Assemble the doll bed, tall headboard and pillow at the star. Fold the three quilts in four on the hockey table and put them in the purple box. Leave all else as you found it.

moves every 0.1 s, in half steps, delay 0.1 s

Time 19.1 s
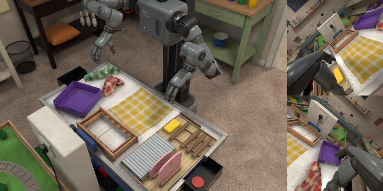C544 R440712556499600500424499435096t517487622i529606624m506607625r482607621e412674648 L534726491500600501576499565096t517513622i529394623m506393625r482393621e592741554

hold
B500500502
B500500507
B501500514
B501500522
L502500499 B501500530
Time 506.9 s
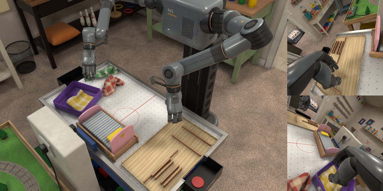C544 R424727534497599485499485401032t517522623i526571624m506571625r485571621e450660648 L524730456498598520488480597024t517474624i525433625m506433625r486432621e600630464

R515506515504466500500
R515506512504468500500
R515506512504468500500
R514506513504466500500
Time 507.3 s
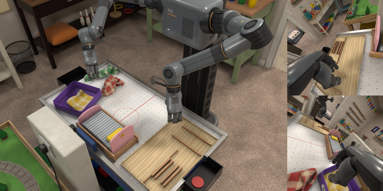C544 R427728537500599488523488403032t517522623i526571624m506571625r485571621e450660646 L524730456498598520488480597024t517474624i525433625m506433625r486432621e600630464

R514508513504466500500e493512486
R513508511503468501500
R511510512504468500500
R511510512504468500500
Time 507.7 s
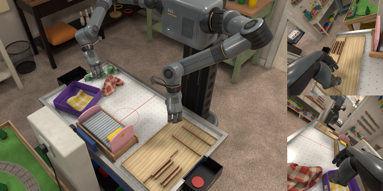C544 R430730540502600491546491412032t517522623i526571624m506571625r485571621e448663644 L524730456498598520488480597024t517474624i525433625m506433625r486432621e601630464

R511510512504468500500
R511510512505468502500
R512512510505466502500
R511512508504466503500
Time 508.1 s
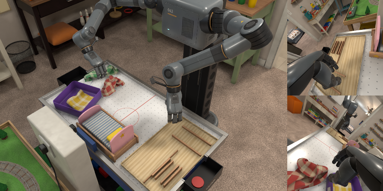C544 R432732543503600495566494425032t517522623i526571624m506571625r485571621e447667641 L524730456498598520488480597024t517474624i525433625m506433625r486432621e601630464

R512514510503468501500
R510520511503468501500
R509524509502468504500
R509528509502468504500
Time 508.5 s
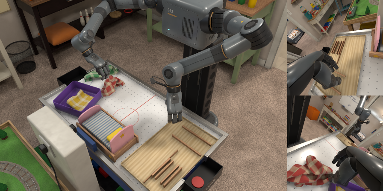C544 R434736545503600498583496444032t517522623i526571624m506571625r485571621e446671636 L524730456498598520488480597024t517474624i525433625m506433625r486432621e600630464

R511530508502468504500
R508528507502472504500
R505524506502478504500
R505518504501484502500e496502488
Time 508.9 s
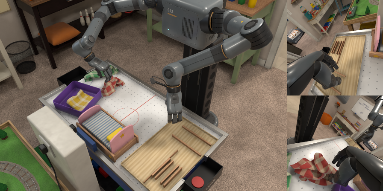C544 R436742547501600499593499463032t517522623i526571624m506571625r485571621e445675632 L524730456498598520488480597024t517474624i525433625m506433625r486432621e600630464

R504512503501488502500
R503506501
R503502501500498500500
hold
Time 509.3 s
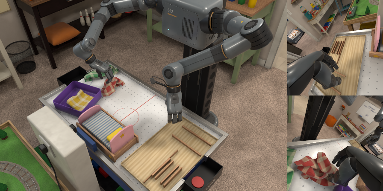C544 R437744547500600500595500470032t517522623i526571624m506571625r485571621e445676630 L524730456498598520488480597024t517474624i525433625m506433625r486432621e601630464

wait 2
R499504498
R499510498
R499514498
R500518500
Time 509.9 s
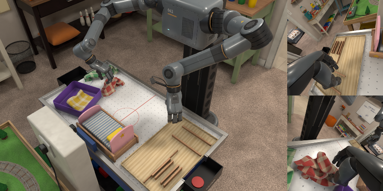C544 R437745547500600500596500471032t517522623i526571624m506571625r485571621e445676630 L524730456498598520488480597024t517474624i525433625m506433625r486432621e601630464

R501524497
R501528497
R501526497
R499522498
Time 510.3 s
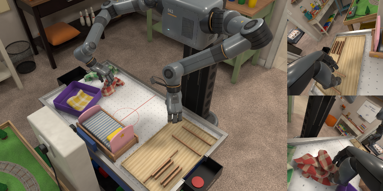C544 R437750547500600500596500471032t517522623i526571624m506571625r485571621e445679628 L524730456498598520488480597024t517474624i525433625m506433625r486432621e601630464

R499516498
R501512497
R500506500502500499500
hold
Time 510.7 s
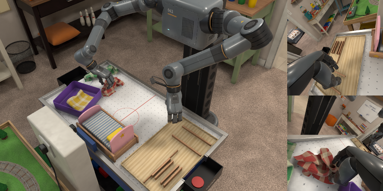C544 R437754546500600500596500471032t517522623i526571624m506571625r485571621e445681627 L524730456498598520488480597024t517474624i525433625m506433625r486432621e601630464

hold
hold
Rt500502500i500499500m500498500r500498500
Rt500505500i500497500m500495500r500495500
Rm500495500
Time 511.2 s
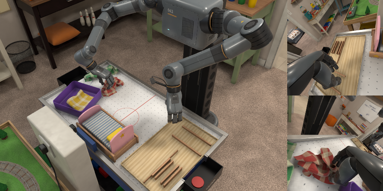C544 R437754546500600500596500471031t517523623i526571624m506570625r485570621e445681627 L524730456498598520488480597024t517474624i525433625m506433625r486432621e601630464

Rt500504500i500496500m500495500r500495500
Rt500503500i500497500m500495500r500495500
Rt500503500i500497500m500495500r500495500
Rt500503500i500497500m500495500r500495500
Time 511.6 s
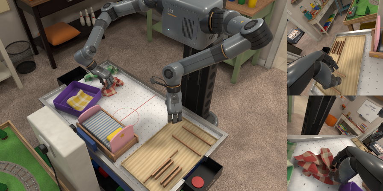C544 R437754546500600500596500471020t517528623i525566624m506563625r486563621e445681627 L524730456498598520488480597024t517474624i525433625m506433625r486432621e601630464

Rt500504500i500497500m500495500r500495500
Rt500504500i500497500m500495500r500495500
Rt500504500i500496500m500495500r500495500
Rt500504500m500494500r500495500
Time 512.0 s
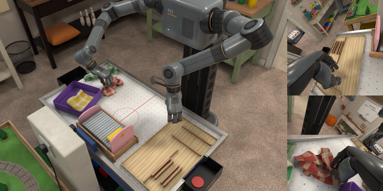C544 R436754546500600500596500471012t517532623i525563624m506558625r486558621e445681627 L524730456498598520488480597024t517474624i525433625m506433625r486432621e601630464

Rt500504500i500496500m500494500r500495500
Rt500504500i500496500m500494499r500495500
Rt500504500i500496500m500494499r500494500
Rt500505500i500496500r500495500
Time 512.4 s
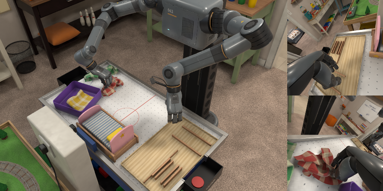C544 R436754546500600500596500471002t517536624i525558625m506551625r487551621e445681627 L524730456498598520488480597024t517474624i525433625m506433625r486432621e601630464

Rt500506500i500495500
Ri500495500
Rt500502499i499494500m500496499
Ri499493499
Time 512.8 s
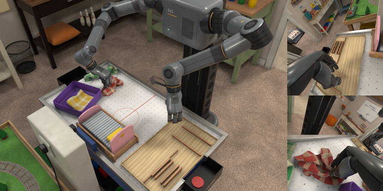C544 R436754546500600500596500471001t517536625i524555626m506551626r487548621e445681627 L524730456498598520488480597024t517474624i525433625m506433625r486432621e601630464

Ri499492498
Rt501515496i500494497m500496497
Rt502525492i499491496m500494496
Rt503532488i499487494m500491495
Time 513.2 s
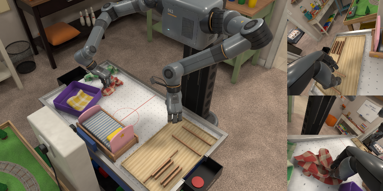C544 R436754546500600500596500471000t517536625i524553625m506552626r487548621e445681627 L524730456498598520488480597024t517474624i525433625m506433625r486432621e601630464

hold
hold
hold
hold
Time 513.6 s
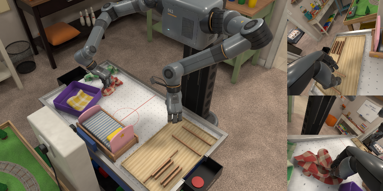C544 R436754546500600500596500471000t517537625i524553625m506553627r487548621e445681627 L524730456498598520488480597024t517474624i525433625m506433625r486432621e601630464

R500494500
R500486500
R500476500
R502468499498500501500
R502460499
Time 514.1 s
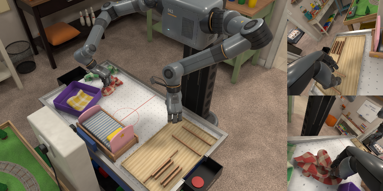C544 R436751546500600500596500470000t517537625i524553625m506553627r487548621e445679628 L524730456498598520488480597024t517474624i525433625m506433625r486432621e601630464

R502456499
R502452499500502500500
R503452496500504500500
R508454494500506500500
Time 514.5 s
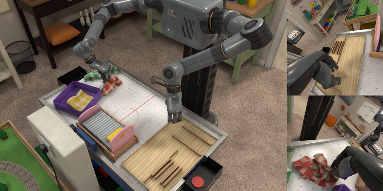C544 R437742546500600500595500470000t517537625i524553625m506553627r487548621e445676630 L524730456498598520488480597024t517474624i525433625m506433625r486432621e601630464

R513456491500506500500
R517458489500508500500e497474506
R520460487500508500500e497480504
R519464488502506499500e498488501
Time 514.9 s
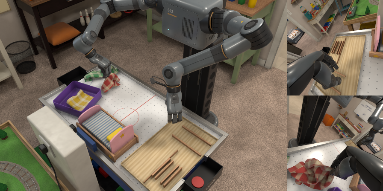C544 R439733544499600499594500465000t517537625i524553625m506553627r487548621e444671631 L524730456498598520488480597024t517474624i525433625m506433625r486432621e601630464

R517472489502504499500e498490501
R513480491500504500500
R508488494
R504492495
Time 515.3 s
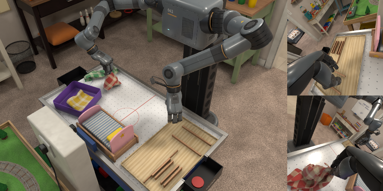C544 R443726542499600500592501462000t517537625i524553625m506553627r487548621e444669632 L524730456498598520488480597024t517474624i525433625m506433625r486432621e601630464

hold
hold
hold
hold
